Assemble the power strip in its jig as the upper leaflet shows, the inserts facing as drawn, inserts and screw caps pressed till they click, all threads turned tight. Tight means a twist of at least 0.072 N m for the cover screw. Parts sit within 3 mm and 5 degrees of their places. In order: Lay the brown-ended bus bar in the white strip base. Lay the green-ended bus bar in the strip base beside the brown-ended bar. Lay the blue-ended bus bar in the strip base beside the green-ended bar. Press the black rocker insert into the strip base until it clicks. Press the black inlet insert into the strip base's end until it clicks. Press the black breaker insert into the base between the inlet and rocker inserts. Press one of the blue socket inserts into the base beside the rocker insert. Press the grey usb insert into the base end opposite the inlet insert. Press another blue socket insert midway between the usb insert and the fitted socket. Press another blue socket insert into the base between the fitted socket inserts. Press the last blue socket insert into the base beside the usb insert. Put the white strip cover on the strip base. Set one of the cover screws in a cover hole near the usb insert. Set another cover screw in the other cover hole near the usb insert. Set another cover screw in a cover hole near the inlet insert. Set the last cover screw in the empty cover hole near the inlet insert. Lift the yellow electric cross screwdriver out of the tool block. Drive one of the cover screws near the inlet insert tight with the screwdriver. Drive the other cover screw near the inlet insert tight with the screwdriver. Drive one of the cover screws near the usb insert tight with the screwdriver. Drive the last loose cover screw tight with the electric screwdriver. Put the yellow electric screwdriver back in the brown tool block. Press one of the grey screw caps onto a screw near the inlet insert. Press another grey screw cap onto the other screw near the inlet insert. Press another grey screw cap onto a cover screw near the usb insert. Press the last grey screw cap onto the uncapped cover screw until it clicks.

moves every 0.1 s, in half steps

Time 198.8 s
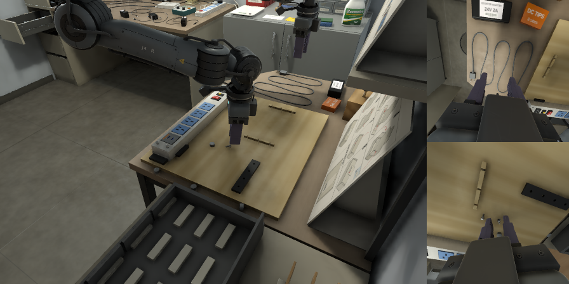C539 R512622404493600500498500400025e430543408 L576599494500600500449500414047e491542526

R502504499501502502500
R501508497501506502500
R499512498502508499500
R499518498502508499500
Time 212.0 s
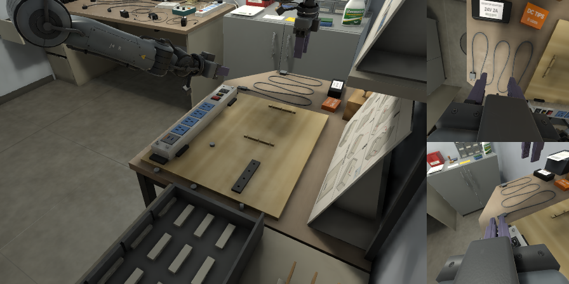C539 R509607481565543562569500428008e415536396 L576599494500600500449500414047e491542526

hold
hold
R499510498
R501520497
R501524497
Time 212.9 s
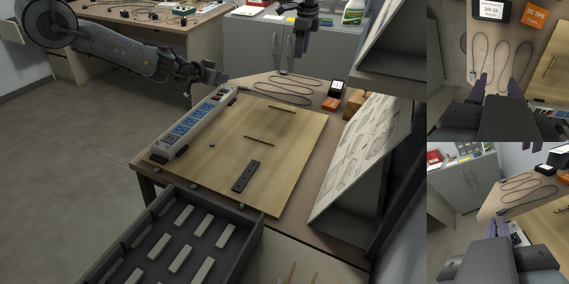C539 R509613480565544562569501428008e417537397 L576599494500600500449500414047e491542526

R500508500
R500506500
R500504500
R500504500
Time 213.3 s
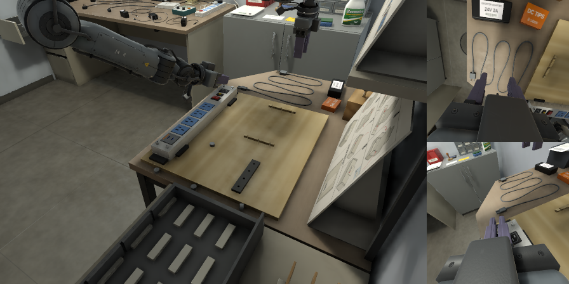C539 R509614480565544562569501428008e418538398 L576599494500600500449500414047e491542526

R501504502
R501504502
R501502502
R503502501
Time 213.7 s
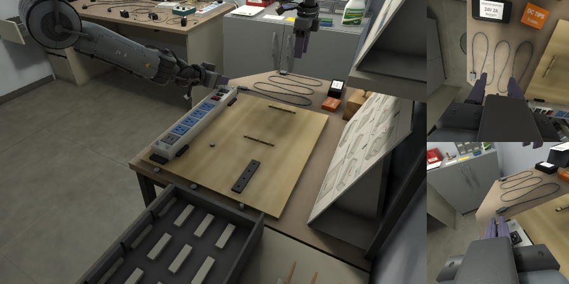C539 R509615481565544562569501428008e418538398 L576599494500600500449500414047e491542526

R502502499
R502504499
R500506500
R500506500
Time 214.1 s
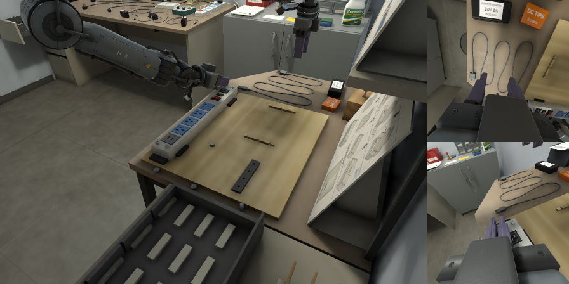C539 R509616480565544562569501428008e419538398 L576599494500600500449500414047e491542526

R500506500
R500504500
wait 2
R499504498498500501508
R498504497
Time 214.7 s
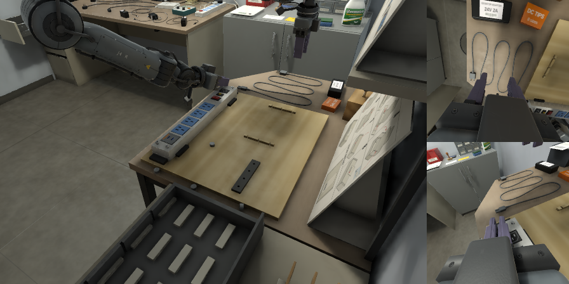C539 R509616480565543563569501428008e419538398 L576599494500600500449500414047e491542526

R495504496
R494502494
R494502494
R497500495500500500510
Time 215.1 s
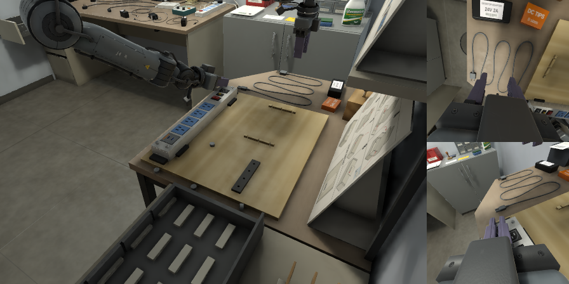C539 R509617480565544562569501428009e419538398 L576599494500600500449500414047e491542526

R497500495500500500506
hold
R498492501
R499482498
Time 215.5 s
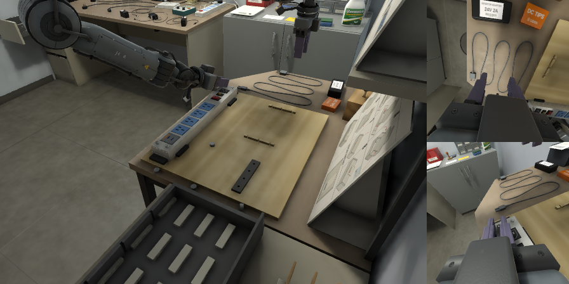C539 R508616479565544562569501428015e418538397 L576599494500600500449500414047e491542526

R498472485498506501500
R497466467497512502500
R490468441496520505500
R485474413495530508500
